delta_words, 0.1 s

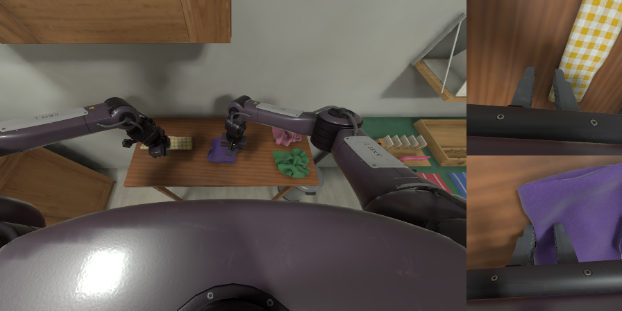R -2 682 367, -5 100 0, -99 -5 14, 23. L -295 613 335, 0 98 18, -18 -17 97, 23. Base. Head 0 63. Camera 1455, 0 89 45, 100 0 0

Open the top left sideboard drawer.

R left 2 down 2 tipaway 0 close 3 L right 0 B500500500
